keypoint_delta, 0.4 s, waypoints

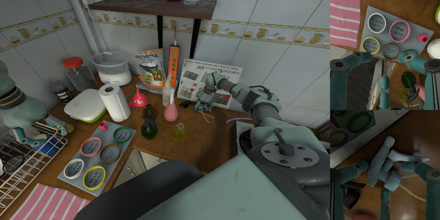R 249 650 591, -9 100 2, 13 3 -99, 68, tips 0 -42 146, 36 21 146, -36 21 147. L -384 373 224, 0 100 0, -50 0 87, 54, tips 0 35 146, 30 -17 147, -30 -17 147. Base. Head -27 49. Camera 672, 0 75 66, 100 0 0

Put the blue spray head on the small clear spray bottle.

R500501500500500506501501497t500500500i500500500m500500500 L500500500498500503502500496i500500500m500500500 B500500500 E501500
